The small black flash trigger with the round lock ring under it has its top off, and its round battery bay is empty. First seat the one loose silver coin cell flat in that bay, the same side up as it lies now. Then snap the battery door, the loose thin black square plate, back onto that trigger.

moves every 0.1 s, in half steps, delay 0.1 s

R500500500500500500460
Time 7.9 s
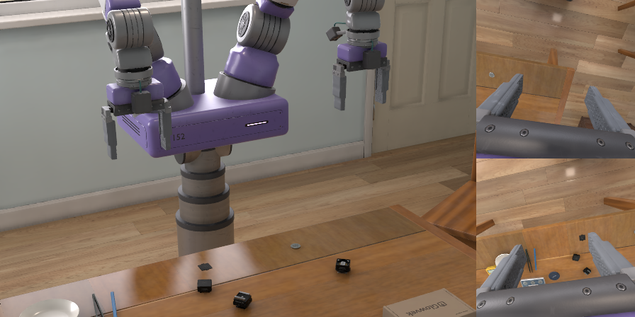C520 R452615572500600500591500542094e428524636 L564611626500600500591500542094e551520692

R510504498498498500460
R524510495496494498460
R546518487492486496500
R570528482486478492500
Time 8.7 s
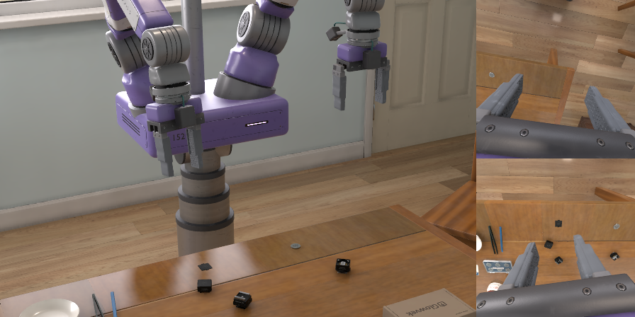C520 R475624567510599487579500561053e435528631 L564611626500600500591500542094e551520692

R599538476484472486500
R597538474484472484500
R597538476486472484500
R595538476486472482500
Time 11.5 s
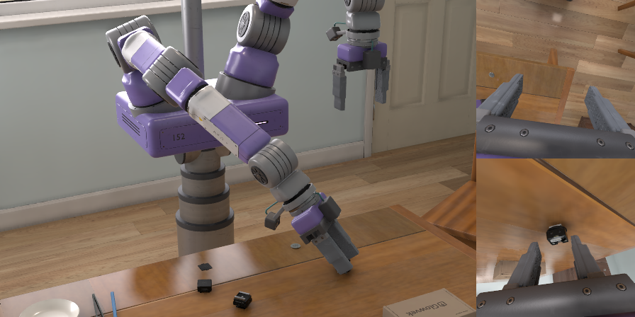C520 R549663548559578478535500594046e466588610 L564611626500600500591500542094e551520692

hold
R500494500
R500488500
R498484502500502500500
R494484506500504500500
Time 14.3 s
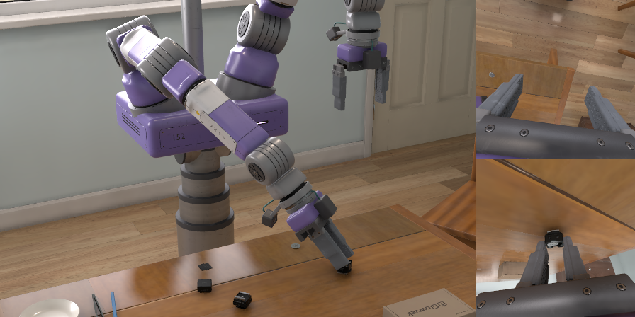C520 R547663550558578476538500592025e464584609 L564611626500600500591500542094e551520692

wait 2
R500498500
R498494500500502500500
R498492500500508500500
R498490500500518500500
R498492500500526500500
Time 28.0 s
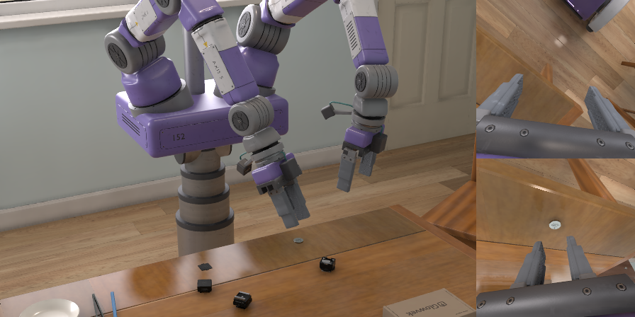C520 R528659580538588473558500582034e472548624 L561652618486598510558500582094e555544666

R512534496
R508530496
R504520498
R502512500
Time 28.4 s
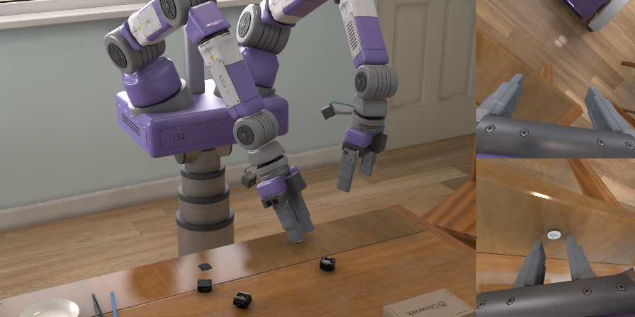C520 R530666579538588473558500582034e475552623 L561652618486598510558500582094e555544666

hold
R500502500
R500502500
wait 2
R500502500500500500497
hold
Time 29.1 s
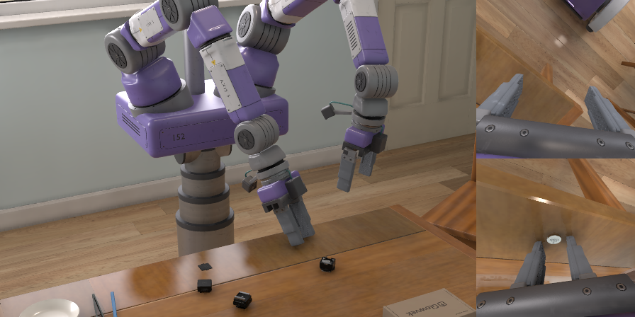C520 R531667580538588473558500582034e475554623 L561652618486598510558500582094e555544666

hold
R500502500500500500497
R500502500500500500497
R500502500500500500497
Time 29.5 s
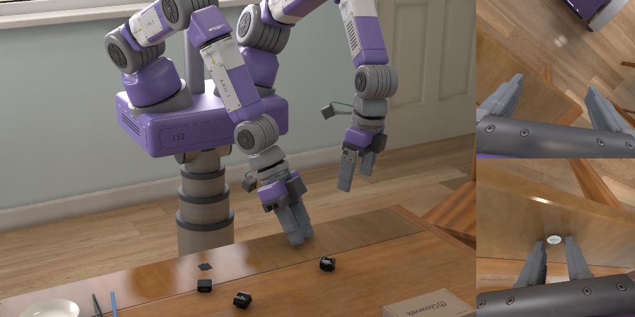C520 R531667580539588473558500582028e475554623 L561652618486598510558500582094e555544666

R500502498500500500497
R500502500500500500497
R500502500500500500497
hold
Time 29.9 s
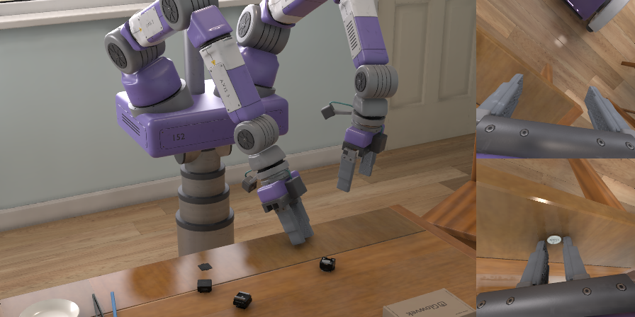C520 R531667580539588473558500582023e475554623 L561652618486598510558500582094e555544666

R500502500502500500497
hold
R500502500500500500497
hold
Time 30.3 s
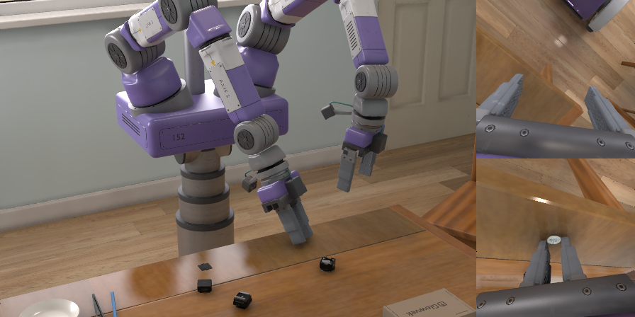C520 R530667580539588473558499582019e475554622 L561652618486598510558500582094e555544666

R500502500500500500497
R500502500500500500497
R500498500500500500497 L502498502
R500490500500500500497 L506498508
R500478500496500496500 L508496512
R500466502492500488500 L508496512
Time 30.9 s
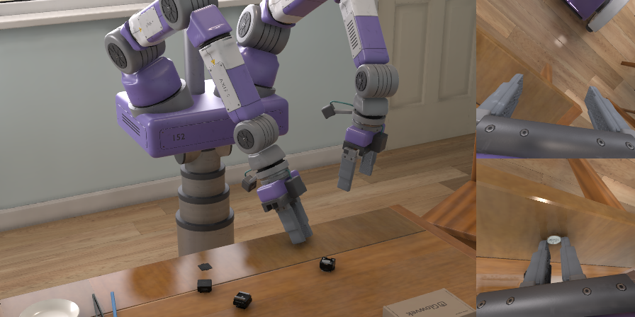C520 R530666579539588473558500582019e475553623 L562652618486598510558500582094e556544666

R498460504486500480497 L506498510
R496460506481500474500
R496460506479500469500 L500500500
R498460506479500469500 L498500498
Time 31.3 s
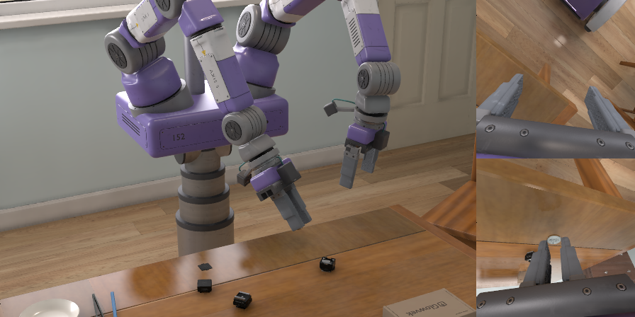C520 R530657581552577463558500582019e470546624 L563651620486598510558500582094e556543668

R496460506479500469500 L490500486
R496460506477500469500 L479500467
R496464506479500471500 L463502447
R496472506483500476500 L450504429
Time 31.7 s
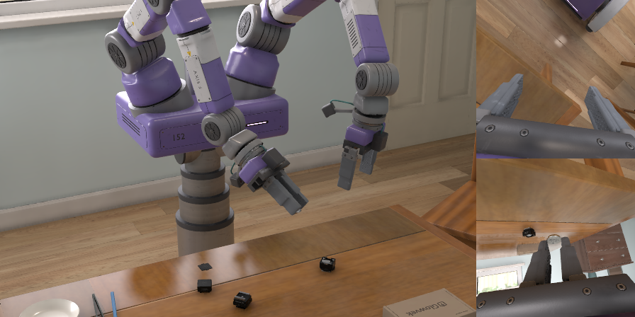C520 R529649582566558453558500582019e466545623 L561651617486598510558500582094e555544666

R498480504488500482500 L442504419
R500490502494500490500 L438504415
L444502423
L453502439
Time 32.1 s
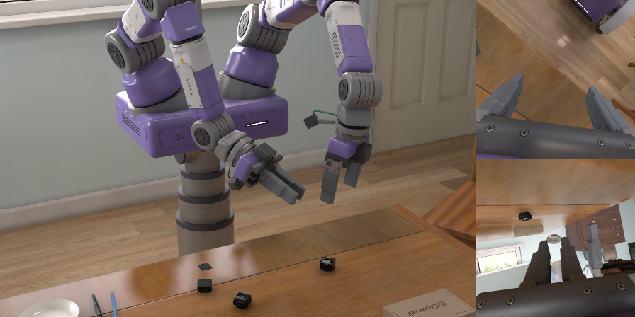C520 R528645583573544448558500581019e465547621 L549652600486598510558500582094e547553656

L465500461
L474498483
L484494498
L490492504
